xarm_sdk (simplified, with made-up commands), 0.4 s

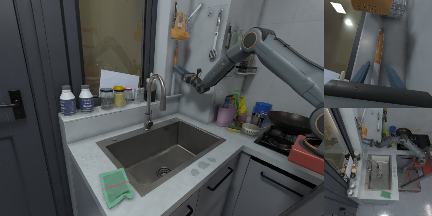R 917 -229 636, 93 1 38, 0 -100 1, 59. Camera 104 686 720, 68 -66 -33, -68 -73 8
arm.set_servo_cartesian([916.6, -228.7, 635.9, 1.3, -67.9, 179.0])
arm.set_gripper_position(393)

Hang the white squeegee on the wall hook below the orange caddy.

arm.set_servo_cartesian([843.4, -228.6, 605.8, 1.3, -67.9, 179.0])
arm.set_gripper_position(530)
